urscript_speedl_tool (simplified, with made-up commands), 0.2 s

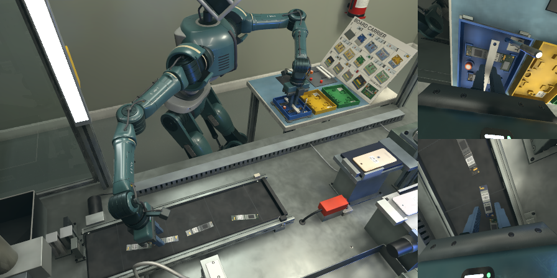R -160 861 460, 33 94 7, 19 1 -98, 32. L 395 886 1162, 0 100 -1, 94 0 34, 13. Base. Camera 894, -1 69 72, 100 1 0

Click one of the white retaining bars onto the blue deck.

right: speedl(in_tool([0.000, 0.000, 0.000, 0.00, 0.00, 0.00]), a=5)
right: rq_move(181)
left: speedl(in_tool([0.001, 0.002, 0.027, 0.00, 0.00, 0.00]), a=5)
left: rq_move(255)
set_base([0.000, 0.000, 0.00])
